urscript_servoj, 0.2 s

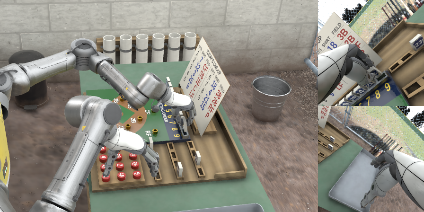R joints 82 88 -35 111 -88 97 -135, 494 -302 1190, 0 0 -100, 100 0 0, 104, tips 9 -10 133, 25 112 135, 7 113 135, -11 113 131. L joints 77 55 -76 101 42 -66 68, 782 199 944, 19 12 -97, -98 9 -18, 7, tips 17 -38 134, 25 -62 135, 7 -61 135, -11 -47 60. Torso joints 620. Base. Camera 363 -1216 2039, 18 80 -57, 98 -18 5
servoj([1.4395, 1.5338, -0.6194, 1.9306, -1.5348, 1.6891, -2.3636]) # right
rq_move(0) # right
set_thumb([0.009, -0.010, 0.133]) # right
set_index([0.025, 0.112, 0.135]) # right
set_middle([0.007, 0.113, 0.135]) # right
set_ring([-0.011, 0.113, 0.131]) # right
servoj([1.3380, 0.9642, -1.3238, 1.7601, 0.7265, -1.1463, 1.1832]) # left
rq_move(239) # left
set_thumb([0.017, -0.038, 0.134]) # left
set_index([0.025, -0.062, 0.135]) # left
set_middle([0.007, -0.061, 0.135]) # left
set_ring([-0.011, -0.047, 0.060]) # left
set_torso([0.620])
set_base([0.000, 0.000, 0.0000])

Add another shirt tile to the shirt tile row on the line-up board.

servoj([1.3218, 0.9575, -1.3264, 1.7588, 0.7076, -1.1404, 1.1930]) # left
rq_move(255) # left
set_thumb([0.015, -0.058, 0.126]) # left
set_index([0.024, -0.053, 0.132]) # left
set_middle([0.006, -0.049, 0.129]) # left
set_ring([-0.011, -0.046, 0.060]) # left
set_base([0.000, 0.000, 0.0002])
